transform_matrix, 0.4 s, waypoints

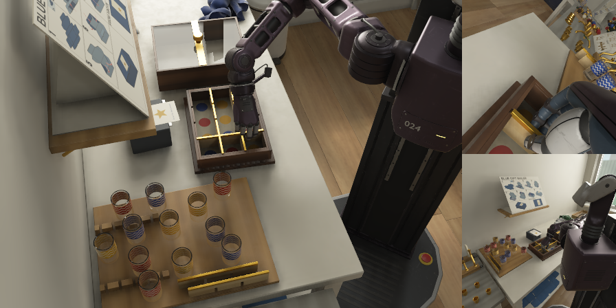R 148 -413 48, 1 -1 -100, 76 65 0, 1, tips 13 33 104, 18 47 104, 3 47 106, -8 34 56, -18 33 50. Base. Camera 956 -32 1102, -54 -29 -79, -48 88 0
matrix: -0.647 0.763 0.008 0.148 0.762 0.647 -0.014 -0.413 -0.016 -0.003 -1.000 0.048; gripper: 0.001; thumb: 0.013 0.033 0.104; index: 0.018 0.047 0.104; middle: 0.003 0.047 0.106; ring: -0.008 0.034 0.056; little: -0.018 0.033 0.050
base: 0.000 0.000 0.000

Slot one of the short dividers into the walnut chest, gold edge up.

matrix: -0.647 0.763 0.008 0.148 0.762 0.647 -0.015 -0.412 -0.017 -0.004 -1.000 0.047; gripper: 0.006; thumb: 0.013 0.031 0.104; index: 0.018 0.051 0.104; middle: 0.002 0.051 0.106; ring: -0.009 0.034 0.056; little: -0.017 0.033 0.050
base: 0.000 0.000 0.001
